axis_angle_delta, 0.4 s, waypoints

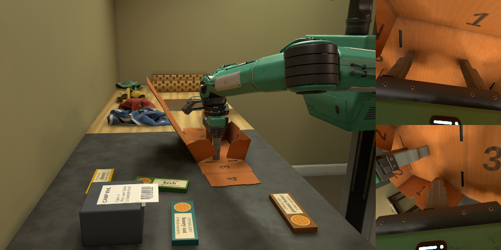R 487 -77 40, 3 73 -68, -2 -68 -73, 0. L 547 29 15, 1 0 -100, -4 -100 0, 90. Base. Camera 824 959 382, -20 -94 -28, -98 20 0

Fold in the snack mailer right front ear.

right position: 0.0 0.1 -0.1; rotation: 0.41 0.18 -0.89 0.1
left position: 0.0 0.1 -1.6; rotation: 0.58 0.78 -0.23 0.1; gripper: 9.0
base: 0.0 0.0 0.0
